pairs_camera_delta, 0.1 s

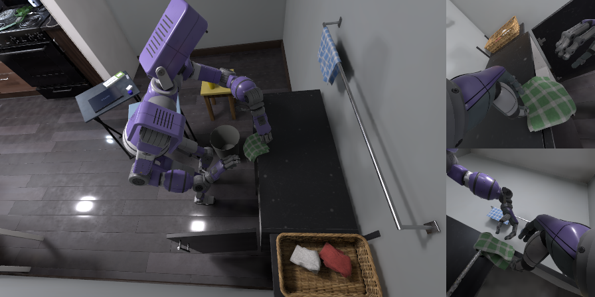R 64 69 1086, 92 -20 32, 14 -61 -78, 56, tips 15 12 124, 21 82 126, 4 83 126, -13 83 122. L 196 -54 1074, 21 50 84, -30 -79 54, 30, tips 15 -24 124, 21 -69 125, 4 -69 125, -13 -70 122. Base. Camera 1750, -15 -52 -84

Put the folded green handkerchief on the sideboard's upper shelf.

R: position x=+0 y=+0 z=+0 grip=+1 thumb thumb_x=+0 thumb_y=+0 thumb_z=+0 index index_x=+0 index_y=+1 index_z=+0 middle middle_x=+0 middle_y=+0 middle_z=+0 ring ring_x=+0 ring_y=+0 ring_z=+0 | L: position x=-6 y=-1 z=+6 rotation rx=+0.0 ry=-1.7 rz=-2.5 thumb thumb_x=-1 thumb_y=+0 thumb_z=+0 index index_x=+0 index_y=-1 index_z=+0 middle middle_x=+0 middle_y=+0 middle_z=+0 ring ring_x=+0 ring_y=+0 ring_z=+0 | base forward=+0 left=+0 turn_left=+0.0
